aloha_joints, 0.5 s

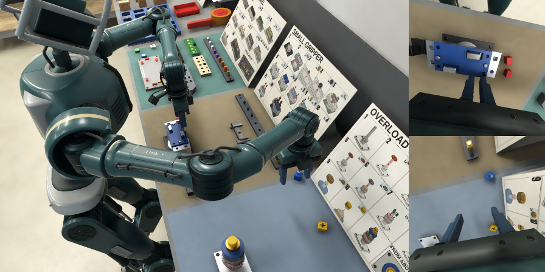R joints 97 39 -106 71 -82 81 -60, 569 -283 106, 0 -1 -100, 100 0 0, 63. L joints 86 33 -96 127 -98 86 -87, 320 77 87, 2 -1 -100, 4 100 -1, 12. Torso joints 414. Base. Camera 200 -889 938, 14 71 -69, 96 -26 -7
[1.508, 0.567, -1.669, 2.224, -1.718, 1.492, -1.517, 0.11, 1.687, 0.689, -1.852, 1.236, -1.422, 1.408, -1.048, 0.57, 0.414, 0.000, 0.000, 0.000]

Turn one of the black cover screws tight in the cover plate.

[1.501, 0.571, -1.660, 2.245, -1.695, 1.517, -0.711, 0.02, 1.692, 0.697, -1.851, 1.243, -1.421, 1.410, -1.050, 0.57, 0.411, 0.000, 0.000, 0.001]
